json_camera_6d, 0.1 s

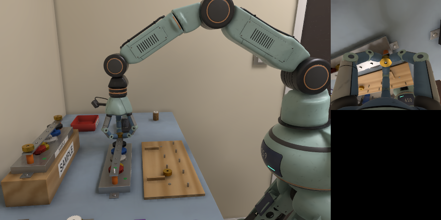R -159 96 860, -1 96 28, 73 -19 66, 19, tips 0 -18 132, 15 8 132, -15 9 132. Base. Camera 1236, 1 -96 -28
{"arm": {"position": [-0.159, 0.096, 0.860], "rotation": [-0.688, -0.206, 0.695, 0.725, -0.186, 0.663], "gripper": 0.019, "thumb": [0.000, -0.018, 0.132], "index": [0.015, 0.008, 0.132], "middle": [-0.015, 0.009, 0.132]}, "base": [0.000, 0.000, 0.000]}

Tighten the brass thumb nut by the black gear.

{"arm": {"position": [-0.159, 0.095, 0.860], "rotation": [-0.309, -0.266, 0.913, 0.951, -0.077, 0.299], "gripper": 0.004, "thumb": [0.000, -0.012, 0.129], "index": [0.007, 0.005, 0.126], "middle": [-0.007, 0.004, 0.127]}, "base": [0.000, 0.000, 0.000]}
